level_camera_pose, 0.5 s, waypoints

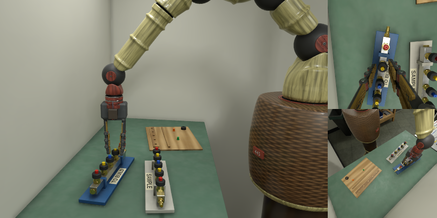R -170 400 970, 1 100 0, 100 -1 4, 36. Base. Camera 1333, 1 24 97, 100 -3 0
R457600492501600500600499504036 B500500500

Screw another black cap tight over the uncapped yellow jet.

R458600492501600500544500590037
